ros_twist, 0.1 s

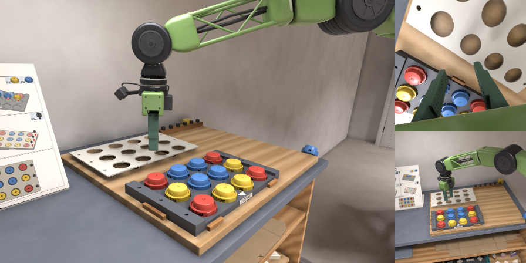R 1180 178 80, -1 0 -100, 22 -97 -1, 48. Base. Camera 1021 793 301, 8 -96 -28, -99 -10 5

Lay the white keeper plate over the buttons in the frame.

twist: {linear: {x: 0.000, y: 0.000, z: 0.000}, angular: {x: 0.00, y: 0.00, z: 0.00}}
gripper: {position: 0.048}
cmd_vel: {linear: {x: 0.000, y: 0.000}, angular: {z: 0.00}}
